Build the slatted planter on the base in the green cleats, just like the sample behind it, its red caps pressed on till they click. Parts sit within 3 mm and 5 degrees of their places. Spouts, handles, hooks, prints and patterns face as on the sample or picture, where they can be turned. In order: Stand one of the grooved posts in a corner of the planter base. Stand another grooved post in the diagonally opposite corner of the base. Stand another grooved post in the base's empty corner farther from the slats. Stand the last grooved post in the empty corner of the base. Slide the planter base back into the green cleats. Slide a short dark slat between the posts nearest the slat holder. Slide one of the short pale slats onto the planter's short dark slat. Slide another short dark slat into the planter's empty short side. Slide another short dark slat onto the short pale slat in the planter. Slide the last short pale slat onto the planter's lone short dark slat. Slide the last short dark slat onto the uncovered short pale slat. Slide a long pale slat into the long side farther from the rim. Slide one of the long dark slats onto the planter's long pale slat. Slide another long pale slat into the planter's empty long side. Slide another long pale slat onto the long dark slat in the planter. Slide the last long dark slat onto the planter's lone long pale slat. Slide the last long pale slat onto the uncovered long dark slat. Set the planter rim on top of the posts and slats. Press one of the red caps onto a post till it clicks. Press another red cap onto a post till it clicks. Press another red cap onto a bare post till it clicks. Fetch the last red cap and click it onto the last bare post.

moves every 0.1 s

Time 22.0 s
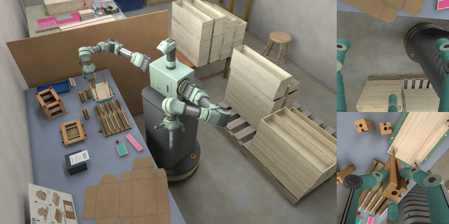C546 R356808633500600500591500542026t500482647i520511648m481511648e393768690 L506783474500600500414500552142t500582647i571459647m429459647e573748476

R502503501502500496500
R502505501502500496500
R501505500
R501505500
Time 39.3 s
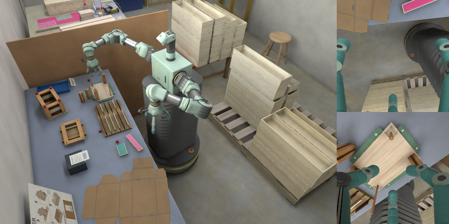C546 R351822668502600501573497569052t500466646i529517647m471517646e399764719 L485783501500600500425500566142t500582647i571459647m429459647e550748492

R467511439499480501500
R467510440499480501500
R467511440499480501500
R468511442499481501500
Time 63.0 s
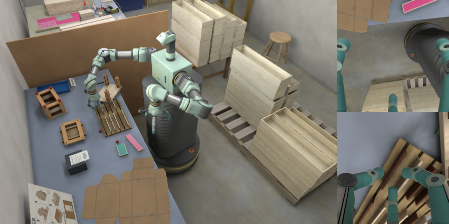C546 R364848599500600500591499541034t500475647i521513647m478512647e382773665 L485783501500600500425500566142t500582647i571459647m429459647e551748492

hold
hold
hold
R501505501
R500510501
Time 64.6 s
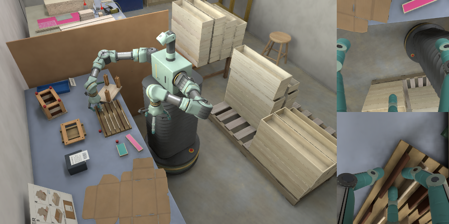C546 R363854599500600500591500541034t500475647i521513647m478512647e382776665 L485783501500600500425500566142t500582647i571459647m429459647e551748492

hold
hold
Rt500513502i492495500m508495500
Rt500513502
Rt500515499
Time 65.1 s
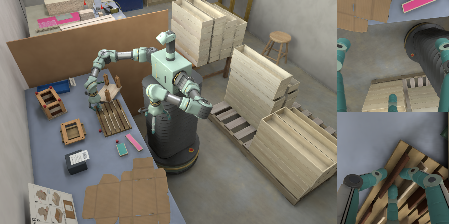C546 R363854599500600500591500541026t500480648i518511647m481511647e382776665 L485783501500600500425500566142t500582647i571459647m429459647e551748492

hold
hold
Rt500506498i499498499m502499499
Rt500508497i498497498m503498498
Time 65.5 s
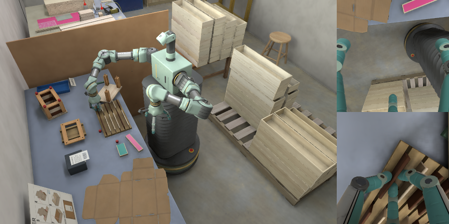C546 R363854599500600500591500541013t500489647i514509647m485509647e382776665 L485783501500600500425500566142t500582647i571459647m429459647e551748492

Rt500510496i497496498m504497498
Rt500510496i497495498m505496498
Rt500510495i497494497m505494497
Ri496493497m505492497
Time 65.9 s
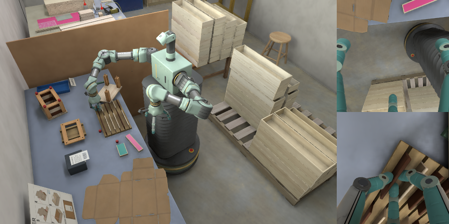C546 R363854599500600500591500541011t500492647i514509647m487510647e382776665 L485783501500600500425500566142t500582647i571459647m429459647e551748492

hold
hold
R501489501
R501479502500498500500
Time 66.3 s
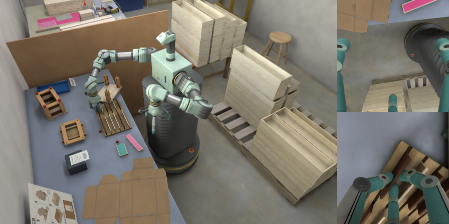C546 R363854599500600500591500541011t500492647i514509647m487509647e382776665 L485783501500600500425500566142t500582647i571459647m429459647e551748492

R501469502500493500500
R501466503500486500500
R501467506500481500500
R501469510500478500500
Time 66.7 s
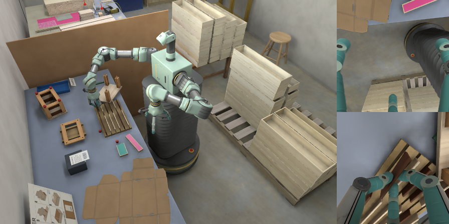C546 R364844599500600500587500550011t500492647i514509647m487509647e382770666 L485783501500600500425500566142t500582647i571459647m429459647e551748492

R502472514500476500500
R502474517500476500500
R503477521500476500500
R504479525500476500500
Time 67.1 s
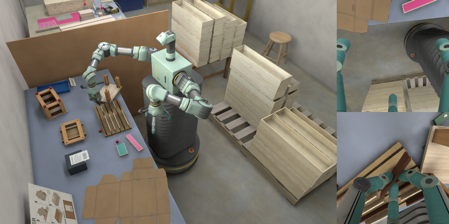C546 R364834605500600501567500574011t500492647i514509647m487509647e383763672 L485783501500600500425500566142t500582647i571459647m429459647e551748492

R504481527500476500500
R504481529500476500500
R504482530500477500500
R504482530500476500500
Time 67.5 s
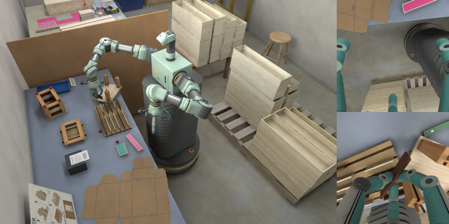C546 R365828613500600500546500589011t500492647i514509647m487509647e385759681 L485783501500600500425500566142t500582647i571459647m429459647e551748492

R504482530500476500500
R505483530500476500500
R505483530500476500500
R505482530500476500500
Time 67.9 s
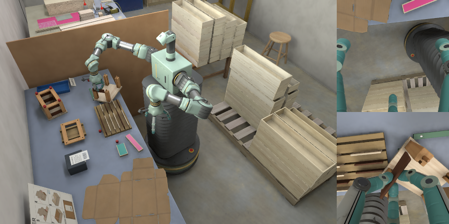C546 R367822624499600500516500599011t500492647i514509647m487509647e387756692 L485783501500600500425500566142t500582647i571459647m429459647e551748492

R504482530501476500500
R504483530501477499500
R504486528501477500500
R504491525500476500500
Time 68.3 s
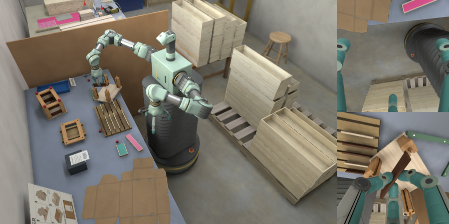C546 R368817633500600500491500600011t500492647i514509647m487509647e391753701 L485783501500600500425500566142t500582647i571459647m429459647e551748492

R503500519500476500500
R503509514500477500500
R502517508501483500500
R501520504500489500500
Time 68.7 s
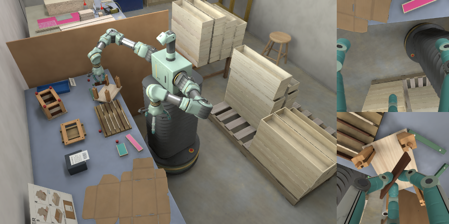C546 R370819639499600500462500592011t500492647i514509647m487509647e393755706 L485783501500600500425500566142t500582647i571459647m429459647e551748492

R501518501
R500513501
R501507501
hold
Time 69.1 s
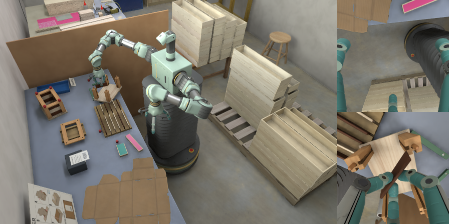C546 R369824640500600500458500591011t500492647i514509647m487509647e393757706 L485783501500600500425500566142t500582647i571459647m429459647e550748492

hold
hold
R501489500
R501479500500502500500
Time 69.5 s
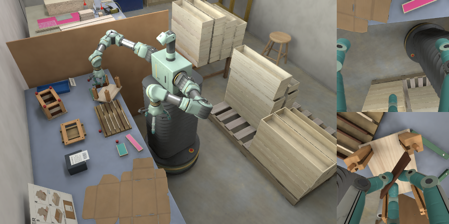C546 R370824640500600500458500591011t500492647i514509647m487509647e393757706 L485783501500600500425500566142t500582647i571459647m429459647e551748492

R500470498500508500500
R500470496500516500500e501484493
R500474490500522500500
R499480485500524500500
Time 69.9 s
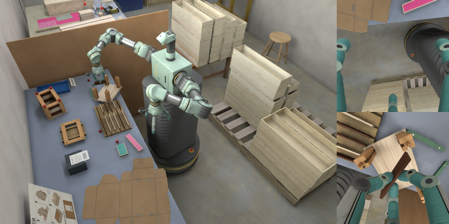C546 R369815638500600500472500596011t500492647i514509647m487509647e393752705 L485783501500600500425500566142t500582647i571459647m429459647e551748492

R498489479500523499500
R497497474500523499500
R497504469500523499500
R496508466500523500500
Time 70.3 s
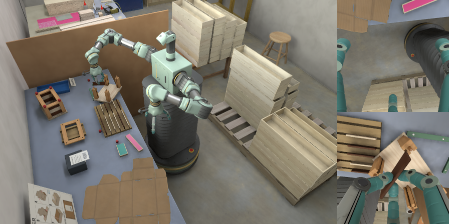C546 R368812631501600500496500600011t500492647i514509647m487509647e390751697 L485783501500600500425500566142t500582647i571459647m429459647e550748492

R496510464500522500500
R496511464500522500500
R496511463499523500500
R496512463499523500500
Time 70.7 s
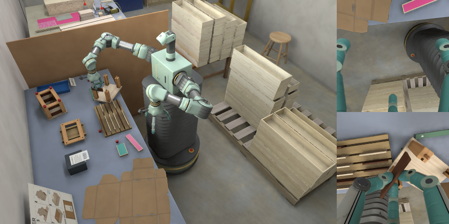C546 R366816619501600500523499597011t500492647i514509647m487509647e387753684 L485783501500600500425500566142t500582647i571459647m429459647e551748492

R496513464499523500500
R496515467500523500500
R497520471500522500500
R497524476500522500500
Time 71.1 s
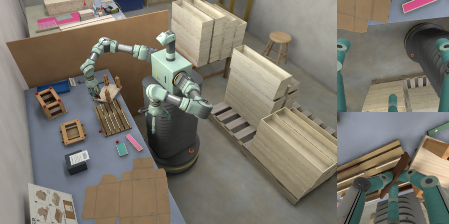C546 R364822605501600500551499586011t500492647i514509647m487509647e384756672 L485783501500600500425500566142t500582647i571459647m429459647e551748492

R498526483500522500500
R499526489500523500500
R500527493500523500500
R500530496499523500500
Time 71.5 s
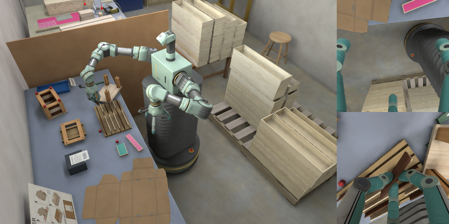C546 R363832600502600500572499569011t500492647i514509647m487509647e383763667 L485783501500600500425500566142t500582647i571459647m429459647e551748492

R500532498499522500500
R500534500500522499500
R500530501500519499500
R501525501500515499500
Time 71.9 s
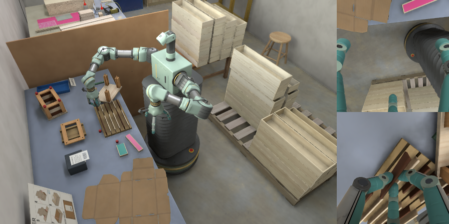C546 R363842599502600499586498550011t500492647i514509647m487509647e382770666 L485783501500600500425500566142t500582647i571459647m429459647e551748492

R501518501500509500500
R501512501
R500506501
hold
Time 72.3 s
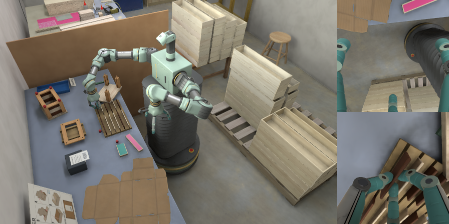C546 R363848599503600499591498541011t500492647i514509647m487509647e382774665 L485783501500600500425500566142t500582647i571459647m429459647e551748492

hold
R501499501
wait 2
R501501501
R501504501
R500505501
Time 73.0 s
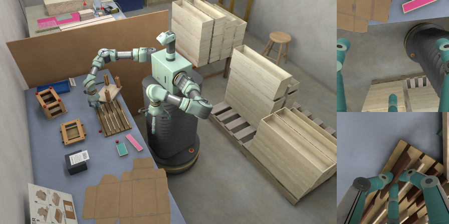C546 R363850599503600499591498541011t500492647i514509647m487509647e382774665 L485783501500600500425500566142t500582647i571459647m429459647e551748492

R500505501
R500503501
R501503501
R501504501
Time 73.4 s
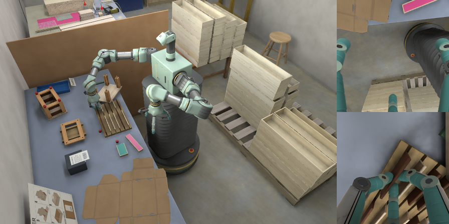C546 R363851599503600499591498541011t500492647i514509647m487509647e382776665 L485783501500600500425500566142t500582647i571459647m429459647e551748492

R501505501
R501505501
R501504501
hold
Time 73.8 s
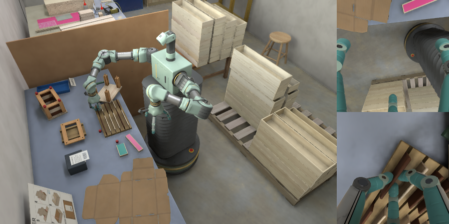C546 R363853599503600499591498541011t500492647i514509647m487509647e382777665 L485783501500600500425500566142t500582647i571459647m429459647e551748492

hold
hold
Rt500488500i510506500m490506500
R500499501t500489498i508505499m492505499
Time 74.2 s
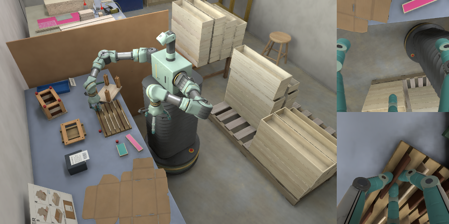C546 R363854599503600499591498541013t500491647i514509646m486509647e382777665 L485783501500600500425500566142t500582647i571459647m429459647e551748492

Rt500489497i508505498m492505498
Rt500487498i511506499m489506499
R501499501t500483501i509505501m490505501
Rt500487502i507503501m493503501
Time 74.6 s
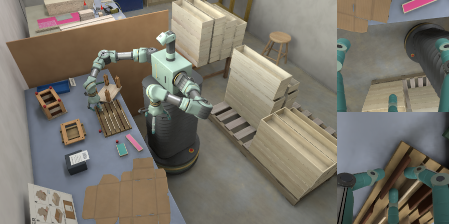C546 R363854599503600499591498541043t500473645i526516645m474516646e382777665 L485783501500600500425500566142t500582647i571459647m429459647e551748492

Ri503501501m497501501
Ri501500501
hold
hold
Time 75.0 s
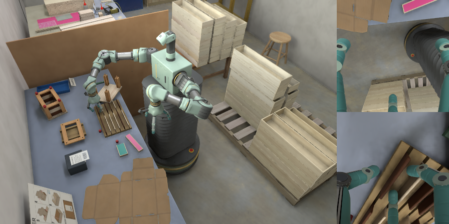C546 R363854599503600499591498541052t500466646i529517647m471517646e382777665 L485783501500600500425500566142t500582647i571459647m429459647e551748492

hold
R501489501
R501477501
R500460501500503500500
